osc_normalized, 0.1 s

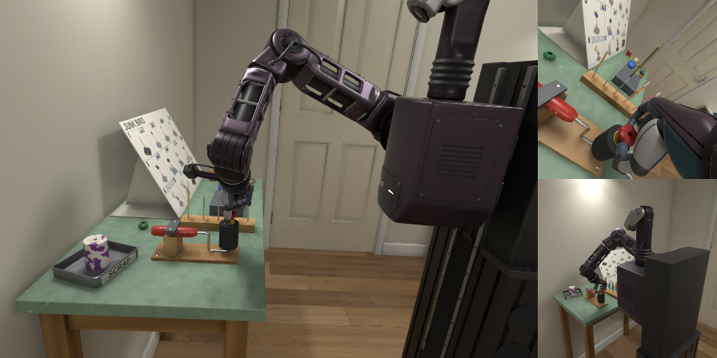R 438 -40 96, 0 0 -100, 0 -100 0, 14, tips 14 20 91, 15 57 92, 5 38 53, -9 35 48, -18 34 43. Base. Camera 338 602 400, 3 -95 -30, -100 -5 7

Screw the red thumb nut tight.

[0.004, -0.001, 0.000, 0.000, 0.000, 0.211, 0.50, -0.002, -0.017, 0.001, -0.003, 0.019, -0.001, 0.000, -0.003, 0.010, 0.002, -0.003, 0.007, 0.000, 0.000, 0.000, 0.000, 0.000, 0.000]
